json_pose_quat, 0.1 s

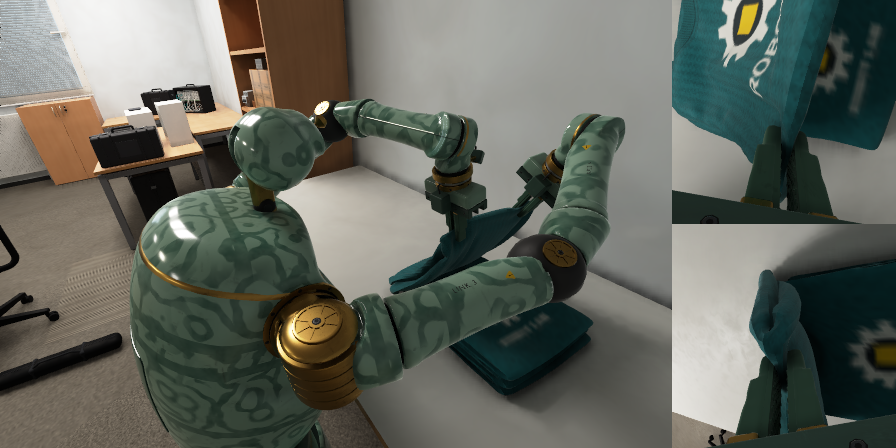R 674 -108 264, 4 50 -87, 0 -87 -50, 7. L 487 -101 264, 21 0 -98, 0 -100 0, 7. Base. Camera 18 -509 623, 38 79 -48, 88 -47 -9
{"right": {"position": [0.674, -0.108, 0.264], "rotation": [0.259, -0.966, 0.004, -0.020], "gripper": 0.007}, "left": {"position": [0.487, -0.101, 0.264], "rotation": [0.002, -0.994, 0.000, -0.106], "gripper": 0.007}, "base": [0.000, 0.000, 0.000]}

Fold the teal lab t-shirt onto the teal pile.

{"right": {"position": [0.675, -0.120, 0.252], "rotation": [0.259, -0.965, 0.006, -0.030], "gripper": 0.005}, "left": {"position": [0.489, -0.113, 0.254], "rotation": [0.002, -0.995, 0.000, -0.101], "gripper": 0.005}}
